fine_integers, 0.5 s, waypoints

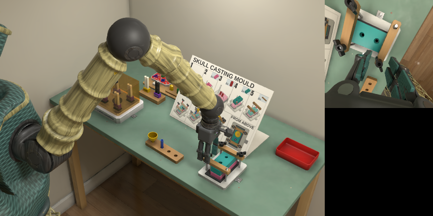R 465 -642 103, 1 0 -100, -99 11 -1, 46. Base. Camera -670 -1052 1230, 70 38 -60, 47 -88 0
46497,-64161,10297,-20944,23366,-85,4584,0,0,0

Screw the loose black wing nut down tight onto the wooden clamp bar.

46388,-64146,10302,-27206,15756,-55,587,-8,1,-10
